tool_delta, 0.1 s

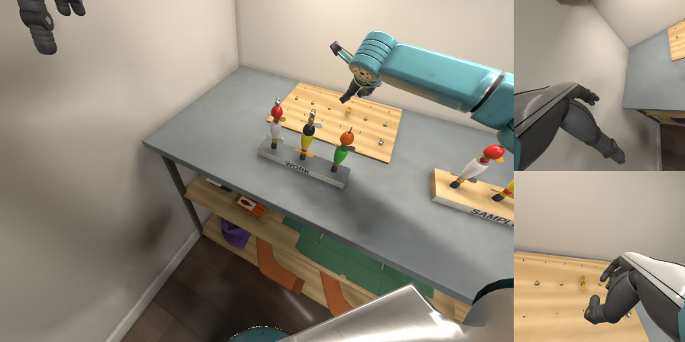R 280 360 576, -16 93 34, 87 -3 49, 20, tips 17 23 106, 17 71 108, 7 44 74. L -224 82 291, -14 99 -1, 27 3 -96, 96, tips 15 12 123, 21 -106 124, 4 -106 125. Base. Head -19 50. Camera 1328, 0 77 64, 100 0 0

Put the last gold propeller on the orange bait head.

R520516537492500517499t500500500i500500500m500500499 L500500500 B500500500 E501500
